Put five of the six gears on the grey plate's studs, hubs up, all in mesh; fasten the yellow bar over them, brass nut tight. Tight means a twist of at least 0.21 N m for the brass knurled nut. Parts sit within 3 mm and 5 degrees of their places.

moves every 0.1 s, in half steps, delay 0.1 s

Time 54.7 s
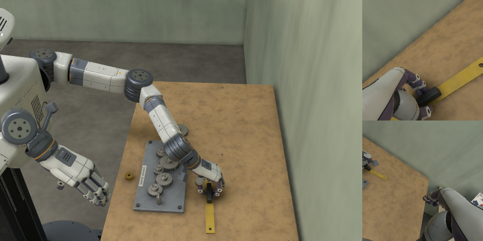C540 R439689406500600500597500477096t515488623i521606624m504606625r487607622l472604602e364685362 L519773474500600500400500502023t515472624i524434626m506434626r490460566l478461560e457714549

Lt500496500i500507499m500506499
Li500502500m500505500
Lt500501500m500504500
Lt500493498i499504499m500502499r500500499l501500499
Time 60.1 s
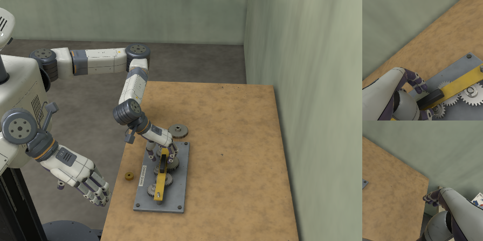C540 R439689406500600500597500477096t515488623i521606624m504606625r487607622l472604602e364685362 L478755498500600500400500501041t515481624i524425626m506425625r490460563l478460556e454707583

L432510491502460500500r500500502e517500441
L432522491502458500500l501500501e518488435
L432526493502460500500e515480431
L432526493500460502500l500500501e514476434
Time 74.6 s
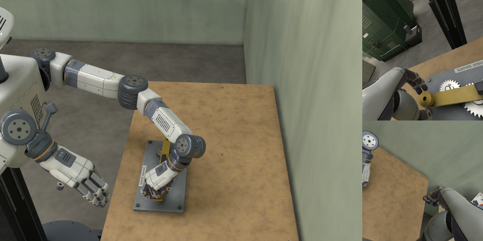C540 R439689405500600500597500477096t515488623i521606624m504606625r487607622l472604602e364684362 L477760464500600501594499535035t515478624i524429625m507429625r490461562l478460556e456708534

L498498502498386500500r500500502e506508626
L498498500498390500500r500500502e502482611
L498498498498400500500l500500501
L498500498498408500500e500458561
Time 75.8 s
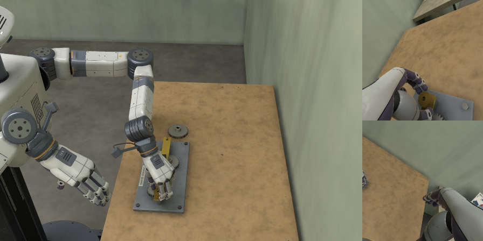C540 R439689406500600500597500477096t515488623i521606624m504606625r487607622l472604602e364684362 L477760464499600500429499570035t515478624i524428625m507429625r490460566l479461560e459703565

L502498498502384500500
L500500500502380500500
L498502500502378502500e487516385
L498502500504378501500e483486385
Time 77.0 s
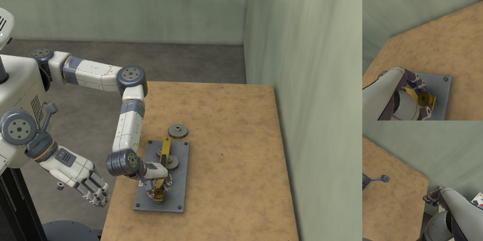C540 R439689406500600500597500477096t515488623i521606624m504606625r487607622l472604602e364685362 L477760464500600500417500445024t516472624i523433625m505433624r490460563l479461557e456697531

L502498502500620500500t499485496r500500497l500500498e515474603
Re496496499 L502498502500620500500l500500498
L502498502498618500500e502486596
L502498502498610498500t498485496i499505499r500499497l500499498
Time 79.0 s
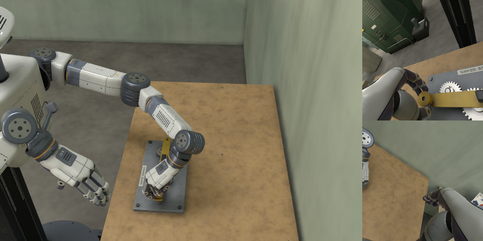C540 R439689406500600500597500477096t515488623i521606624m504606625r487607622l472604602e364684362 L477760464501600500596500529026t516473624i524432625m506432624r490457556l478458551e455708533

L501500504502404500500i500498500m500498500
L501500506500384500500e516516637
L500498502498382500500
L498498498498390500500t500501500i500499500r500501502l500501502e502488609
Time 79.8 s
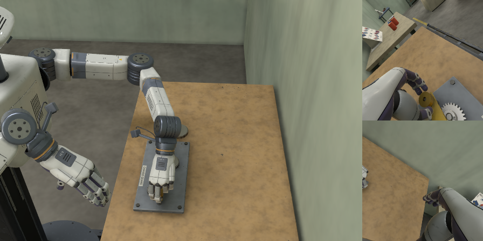C540 R439689406500600500597500477096t515488623i521606624m504606625r487607622l472604602e364684362 L477760464500600501510499599032t516477624i524429625m506430624r490459558l478459553e458705565

L498500500498420500500m501499501r500501505l500500503e500486512
L498500498500420500500r500500504l500500502
L500500498500414500500r500500502l500500502
L502498498500406498500r500500502
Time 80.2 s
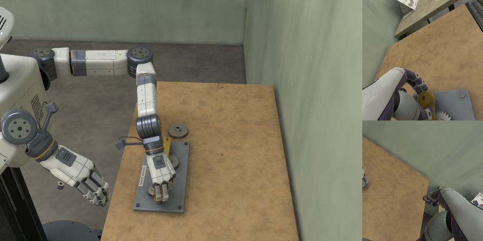C540 R439689406500600500597500477096t515488623i521606624m504606625r487607622l472604602e364684362 L477760464499600501456499590034t515477624i524429625m506428625r490460564l478460557e458701568

L502498500500398498500
L500498498500390500500
L500500498500384500500l501501501
L500500498502380500500e494516392
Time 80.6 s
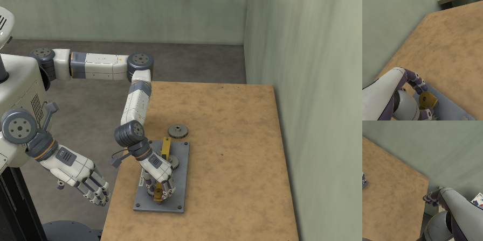C540 R439689406500600500597500477096t515488623i521606624m504606625r487607622l472604602e364684362 L477760464499600499409500541034t516477624i524429625m507428625r490460566l478460558e459704558

L500502500502380500500
L498502500502380502500l500501501e483492387
L498502500504380501500t499494501i500506500m500507500e478470392
L500498500504380501500t500499500i500501500m500501499e473476401
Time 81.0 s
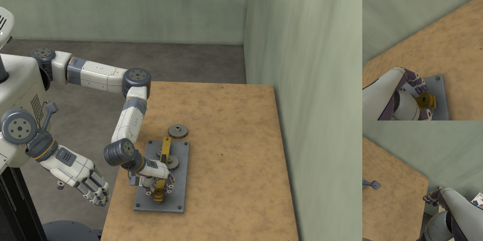C540 R439689406500600500597500477096t515488623i521606624m504606625r487607622l472604602e364684362 L477760464500600498409499460034t516477624i524429625m507428625r490460566l479461559e457706538

L498498500502390502500t500494499i499503500m500503499r500500499l501500499e473480415
L498500500502432500500t501488497i499503499m499504498r500500497l501500497
Lt502485496i499506498m499506498
L500500502500496502500r500500497
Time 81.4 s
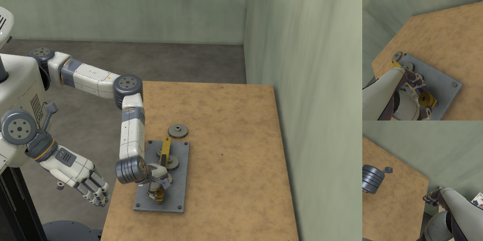C540 R439689406500600500597500477096t515488623i521606624m504606625r487607622l472604602e364684362 L477760464501600500456500410027t515474624i523432625m506431625r490460565l479461559e452702521

Lt502485497i500507499m500508498r500500497l501499497
hold
L500500502500530500500t501485496r500500497e509488521
L500500502500574500500r500500497l500500498
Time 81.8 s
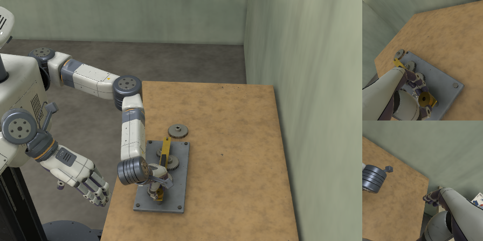C540 R439689406500600500597500477096t515488623i521606624m504606625r487607622l472604602e364684362 L477760464500600500458500409025t515473624i524434625m506433625r490460561l479460555e452702521

L500502502500606500500i499506498l500500498e528462575
L500502502500618500500
L500500502500620500500r500499498l500499498e524466594
L502500502500620500500
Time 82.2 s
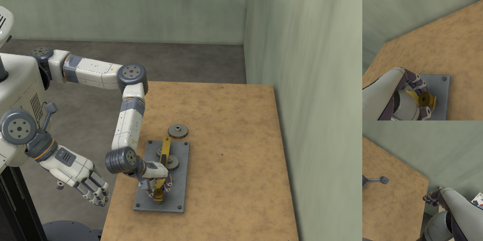C540 R439689406500600500597500477096t515488623i521606624m504606625r487607622l472604602e363684362 L477760464500600500412500452025t516473624i524434625m506433625r490460559l479460553e457696533

L502500502500618500500e512474605
L500500502500620500500
L502500500498614500500m500506498r500499499l500499499e500488593
L502500500498606500500
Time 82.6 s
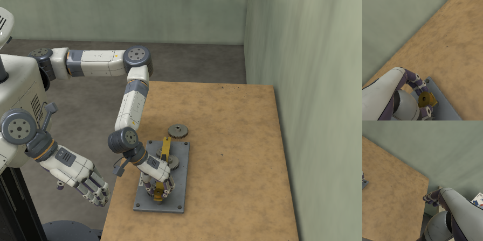C540 R438689406500600500597500477096t515488623i521606624m504606625r487607622l472604602e364685362 L477760464500600501406500533025t516473624i524433625m506433625r490460557l479459551e459691553

L500500500498596500500e495476553
L502500500498584502500t499485496r499498499
L502500500498574502500
L502500500498568500500
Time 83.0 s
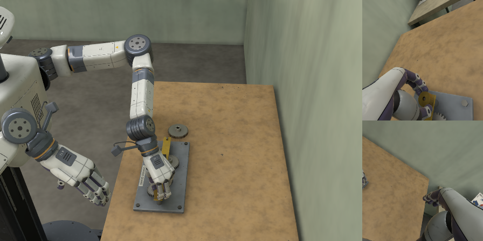C540 R439689406500600500597500477096t515488623i521606624m504606625r487607622l472604602e364684362 L477760464500600501447499585025t516473624i524433625m506433625r490458556l478458551e459687564

L502500500498568500500
L502500498500570500500e500566500
L502500498500570500500e499590494
L502500498498576500500e497596476
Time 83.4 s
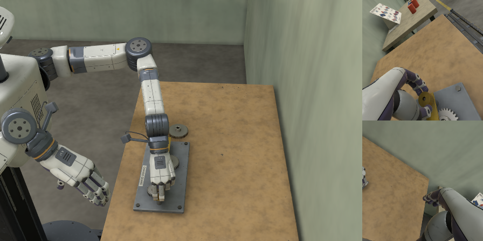C540 R439689406500600500597500477096t515488623i521606624m504606625r487607622l472604602e364684362 L477760464500600501493499600025t515473624i524433625m506433625r490457556l478458550e459694566

L502500498500592500500e495582446
L502500498500608500500t500489497i499504499m500505498
L502500498500616500500t500497500i500501500m500502500
L500502498500606502500t500501500i500499500m500499500
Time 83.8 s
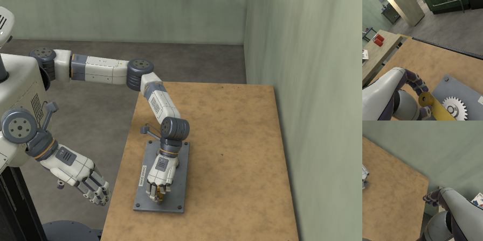C540 R439689406500600500597500477096t515488623i521606624m504606625r487607622l472604602e364684362 L477760464501600500551500586025t515473624i524433625m506433625r490457556l478458550e458710557

L500506498500552502500t499503500i500497500m500497500
L500510498502492500500
L500508502502442498500i500498500e506504564
L499502504502414500500e506498592
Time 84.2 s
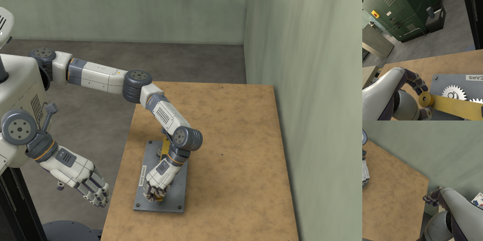C540 R439689405500600500597500477096t515488623i521606624m504606625r487607622l472604602e364684362 L477761464500600499580501559031t515477624i524430625m506430625r490457556l478458550e457711544

L499498504500402500500
L500498500500402500500t500501500m500499500r500501504l500501503e501472583
L500500498500406500500i500499500
L500500498500412500500r500502507l501502506
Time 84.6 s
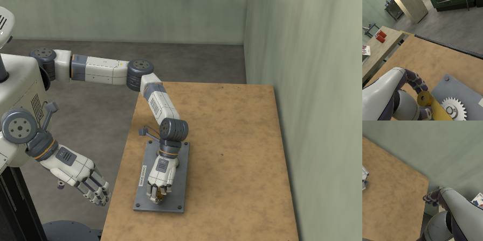C540 R439689406500600500597500477096t515488623i521606624m504606625r487607622l472604602e364684362 L477761464500600501530499595032t515476624i524430625m506429625r490457556l478458551e458709562

L498500500498420500500l500501503e498476533
L500498500498422498500r500500504e498490518
L500500500500420500500r500500502l500500502
L500498498500418500500r500500502
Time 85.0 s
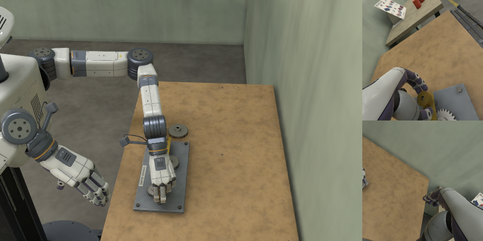C540 R439689406500600500597500477096t515488623i521606624m504606625r487607622l472604602e364684362 L477762464500600501473499596033t515477624i524429625m506429625r490459563l478460556e458703568

L500500498500412500500
L500500498500402498500r500500502l501500502
L502500498500390498500t500501500r500501501e504512425
L502500498500384500500
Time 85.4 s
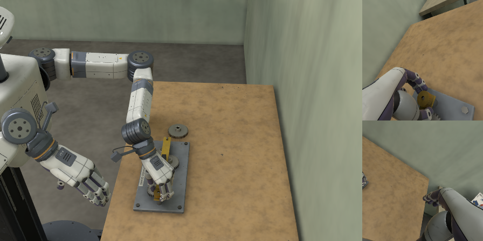C540 R439689406500600500597500477096t515488623i521606624m504606625r487607622l472604602e364684362 L477761464500600500422500562033t515477624i524429625m506429625r490459565l478460558e459705563

L500500500502380500500
L500500500502380500500e488522391
L498502500502380502500e484502389
L498502500502380502500e482470389
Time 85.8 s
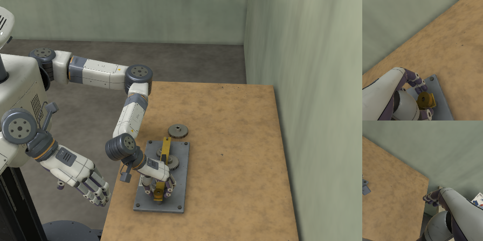C540 R439689406500600500597500477096t515488623i521606624m504606625r487607622l472604602e364684362 L478761464500600499401500485034t515478624i524429625m506429625r490460566l479460559e458709544

L498500500504382501500t500489500i500510500m500510500e476472396
L498498500504392501500t500496500i500501500m500501500e474480409
L498500500502444502500i500503500m500503500e486476453
L500500500500526500500t501497499i499501499m500502499
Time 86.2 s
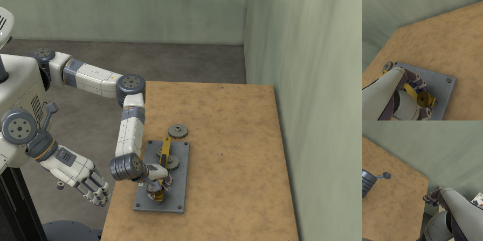C540 R439689406500600500597500477096t515488623i521606624m504606625r487607622l472604602e364684362 L477761464500600500442500419026t514474625i524434625m506433626r490460566l479460559e453704525

L500500502500590500500t502491498i499506499m500507498r500499498l500500499e524462559
L498500502500616500500t502486496i499508498m500509497r500500497l500500497
L498498502502620500500t500488497i499506499m500507498e526462593
L500498502502622502500t498486497i499506499m499507498r500500497
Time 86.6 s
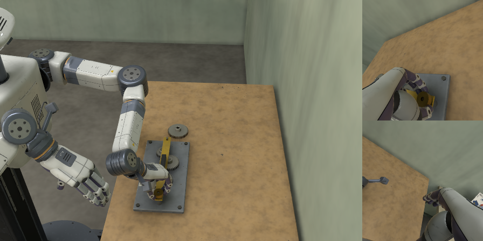C540 R439689406500600500597500477096t515488623i521606624m504606625r487607622l472604602e364685362 L477762464500600500414500449025t517474624i523434625m507433625r490460564l479460558e457698533

L500498502500620502500t498485496i499507498m499508497r500500497l501499498e513476601
L500498502498620500500t498484495l501499498
L500498502498614500500r500500497l501499498e500484597
L500500502498608500500l500500498
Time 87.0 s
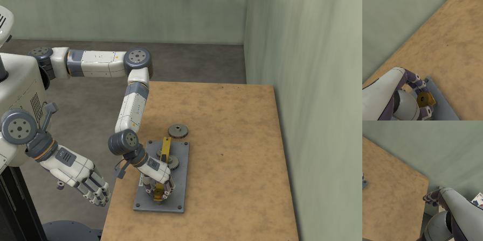C540 R439689406500600500597500477096t515488623i521606624m504606625r487607622l472604602e363684362 L477762464500600501405499530024t517473624i523435625m506434625r490460561l479460555e460693552

L500498502500596500500e495476555
L502498502498584500500t497485496r500499497l500500498e496472531
L502498502498574500500
L504498501498566500500
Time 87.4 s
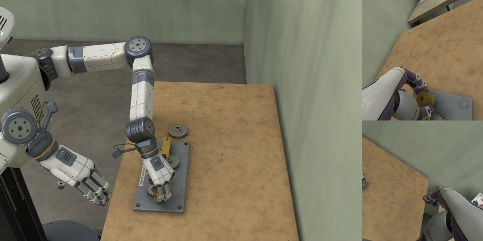C540 R439689406500600500597500477096t515488623i521606624m504606625r487607622l472604602e364684362 L477762464500600501446499584024t516473624i523434625m506433625r490460559l479459553e459688564

L504498501498566500500m500509497r500499499l500499499
L506498499500566500500e503558506
L506498499500568500500e500586498
L504498499498570502500r500498499e496598486
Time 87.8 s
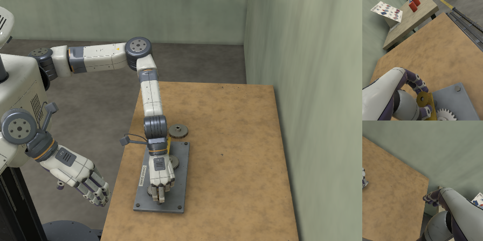C540 R439689406500600500597500477096t515488623i521606624m504606625r487607622l472604602e364684362 L477762464501600501490499600024t515473624i523435625m506433625r490459557l478459551e459693566

L504498499498584502500e495588458
L504498499500602502500t498486497i499506499m500507498
L504498499500614502500t499494499i500502500m500503499r500501500
L504498498500616502500t500501500i500499500m500499500
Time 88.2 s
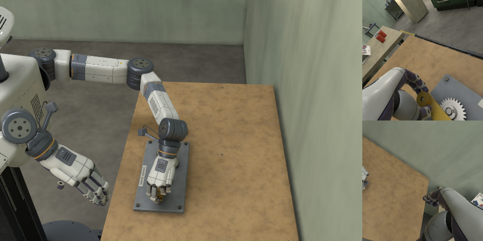C540 R439689406500600500597500477096t515488623i521606624m504606625r487607622l472604602e364684362 L477762465501600501546499589024t515473624i524434625m506433625r490457556l478458551e458709558

L502498498498582502500t500503500i500498500m500498500
L500498498500538502500t499504500i500497500m500497500
hold
hold
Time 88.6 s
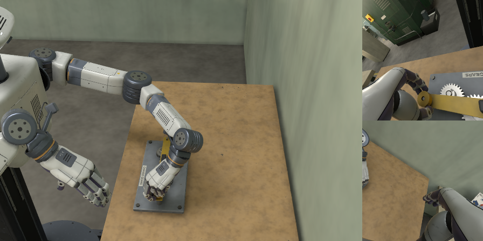C540 R439689406500600500597500477096t515488623i521606624m504606625r487607622l472604602e364684362 L477761464500600500587500550030t516476624i524432625m506431625r490458556l478458551e457710541

L500500500500500500500r500501502l500501501
L500500498500482500500i500499500r500501504
L502502498500440500500t500501500m500499500l501502505e507504570
L502502502500404500500i500499500r500501506l501501503
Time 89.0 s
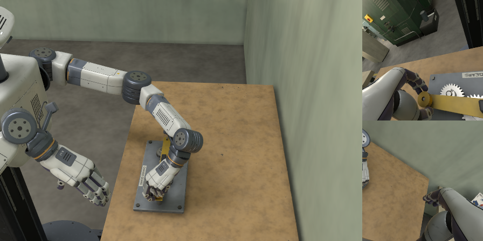C540 R439689406500600500597500477096t515488623i521606624m504606625r487607622l472604602e364684362 L477761464500600500585500552033t515477624i524430625m506429626r491459558l478459552e457710541

L501498504498392500500i500499500
L498498502498396500500r500500504l500500502e502474593
L498498500498404500500r500500502
L498500498498412500500r500500502
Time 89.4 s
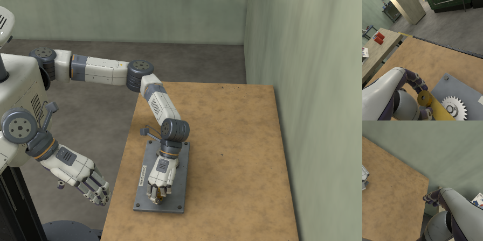C540 R439689406500600500597500477096t515488623i521606624m504606625r487607622l472604602e364684362 L478762465500600501533499594034t515478624i524429625m506428626r491460564l479460555e458709561

L498500498498418500500l500500502e500470528
L498498500498422500500e498488518
L500498500500420500500l500500502
L500500500500418500500
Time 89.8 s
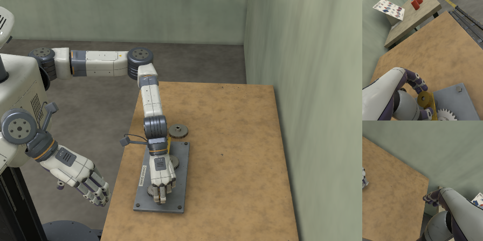C540 R439689406500600500597500477096t515488623i521606624m504606625r487607622l472604602e364684362 L477761464500600501475500597035t515478624i524429625m506428626r491460565l478460558e458703568

L500500498500410500500
L500502498500402500500
L502500498500392498500
L502498498500384498500e502512409
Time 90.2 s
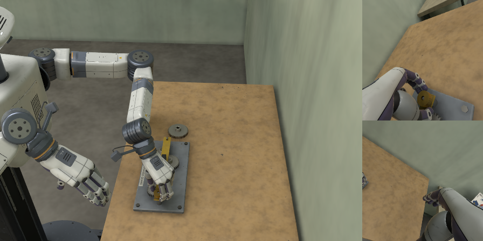C540 R439689406500600500597500477096t515488623i521606624m504606625r487607622l472604602e364684362 L477762464499600500424499565035t515478624i524429625m506428626r491460565l478460559e459704564

L500500498502380500500
L500500500502378500500
L498502500502378502500e483508387
L498502500502382502500t500498500i500502500m500503500e482472391
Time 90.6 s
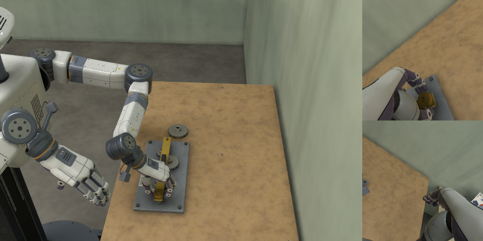C540 R439689406500600500597500477096t515488623i521606624m504606625r487607622l472604602e364684362 L477761464500600499401500488035t515478624i524429625m506428626r491460565l478460559e458708545

L500500500504380501500t500494500i500506500m500506500e476470394
L498498500504382501500t500494499i500503499m500503499e471480403
L498500500502446502500t500499500i500505500m500506500e486476455
L500498500500538500500t500499500i500501500m500501500
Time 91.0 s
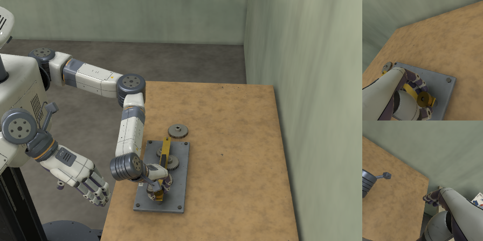C540 R439689406500600500597500477096t515488623i521606624m504606625r487607622l472604602e364684362 L477762464500600500442500418027t515475624i524433625m506432626r491460565l478460559e453704525

L500498502500598500500t501494499i499505500m500505499e525462569
Re500504500 L498500502500616500500t501487497i499505498m500507497r500500497l500500497
L500500500500618500500t501486496i499506498l501500497e524464592
L500500500500620500500t499485496i499506498
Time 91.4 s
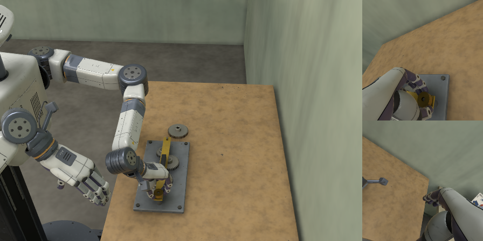C540 R439689406500600500597500477096t515488623i521606624m504606625r487607622l472604602e363684362 L477761464500600500411500454026t516475624i524434625m506434625r491460565l478460558e457698534

L500498500500620500500t499484495i499507498m500507497r499500497l501499498e512470605
L500500502500620500500l500499498
L500500502500614500500r500500497l500500498e500484593
L500498502498604500500t499485496r500499497l500500498e497484569
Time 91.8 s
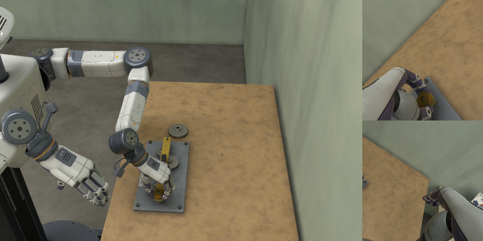C540 R439689406500600500597500477096t515488623i521606624m504606625r487607622l472604602e364684362 L477762464500600501406500535024t516473624i524434625m506433625r490460561l479460555e460692554

L500500502498594502500e495474551
L502500502498582502500r500499497l500499498
L502498502498570500500
L502498502498566500500
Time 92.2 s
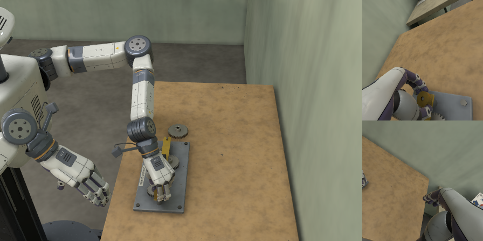C540 R439689406500600500597500477096t515488623i521606624m504606625r487607622l472604602e364685362 L477762464500600501448499586024t515473624i524434625m506433625r490459558l478459553e459688564

L504498499500566500500r500499499l500499499
Re502500500 L504498499500568500500e502562502
L504498499500568502500e499590494
L504498499498574502500r499499499e495600480
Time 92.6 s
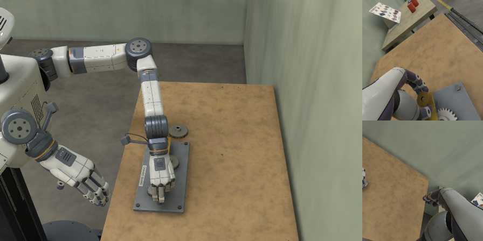C540 R439689406500600500597500477096t515488623i521606624m504606625r487607622l472604602e364684362 L477762464501600501492499600025t516473624i524434625m506433625r490458556l478458551e459694566

L504498499498588502500e495586448
L502498500500604502500t499488497i499506499m500506498
L502500498500614502500t499496499i500502499m500502499r501500500
L502498498500604502500t500501500i500499500m500499500
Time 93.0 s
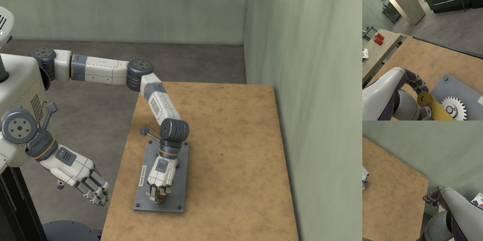C540 R439689406500600500597500477096t515488623i521606624m504606625r487607622l472604602e364685362 L477762464501600500550499586025t516473624i524434625m506433625r490458556l478458551e458710557

L500498498500526502500t500504500i500497500m500497500e498496470
L500498500500444500500t499503500m500497500
L501500504500400500500
L499498504498394502500i500499500r500501502l500501501e502480595
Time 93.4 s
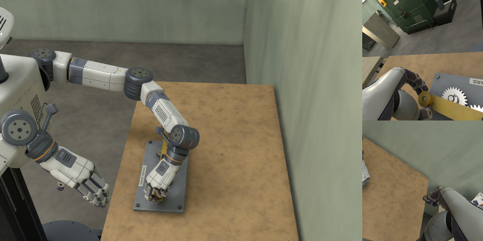C540 R439689405500600500597500477096t515488623i521606624m504606625r487607622l472604602e364685362 L477762464501600501568499573031t516477624i524431625m507430625r491458556l478458551e458711550

L498498500498400502500i500499500m500499500r499500503
L499498496498412500500r499501502e501452552
L499502496498418500500r500501502l500500501e500464532
L500500500498420500500t499501500r500502503l501502503e499482522
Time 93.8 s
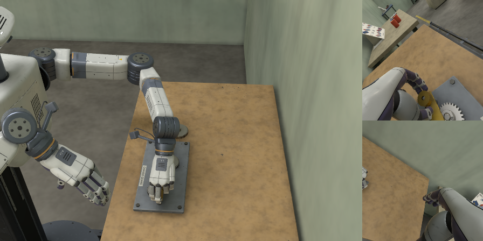C540 R439689406500600500597500477096t515488623i521606624m504606625r487607622l472604602e364684362 L477761464500600501506499600033t516477624i524430625m507429625r490458558l478459552e458705566

L498500502500420500500i500499500r500501505
L500498500500420500500l501502503
L500500498500414500500r500499503l501501503
L500500498500404500500r500500502l500500502
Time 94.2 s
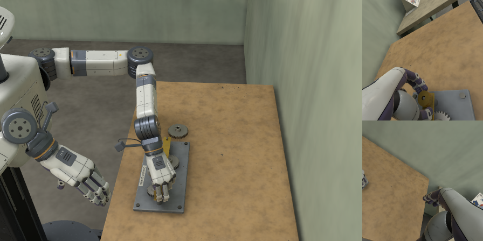C540 R439689406500600500597500477096t515488623i521606624m504606625r487607622l472604602e364685362 L477761465500600500453500588034t515478624i524429625m507429625r490460563l479461555e458702568

L502500498500394500500r500500502l500500502
L502500498500386500500r500500502l500500502
L502500498502380500500
L500500498502380500500e492516390
